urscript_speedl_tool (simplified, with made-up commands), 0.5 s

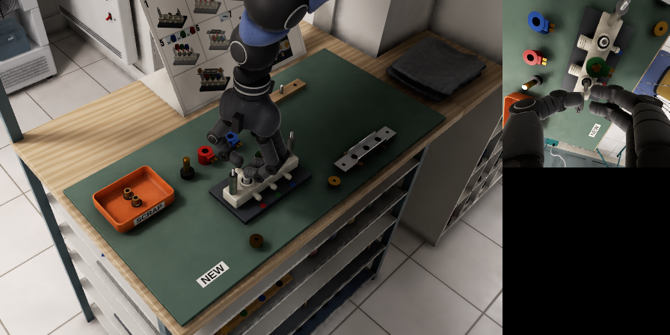R 14 685 659, -3 100 -2, 87 1 -49, 10, tips 0 -17 159, 15 16 160, -15 15 160. Base. Camera 785, 3 72 69, 100 -4 0

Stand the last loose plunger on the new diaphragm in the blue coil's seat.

speedl(in_tool([0.112, -0.029, -0.068, -0.01, 0.02, -0.07]), a=5)
rq_move(239)
set_thumb([0.000, 0.000, 0.000])
set_index([0.000, 0.000, 0.000])
set_middle([0.000, 0.000, 0.000])
set_base([0.000, 0.000, 0.000])
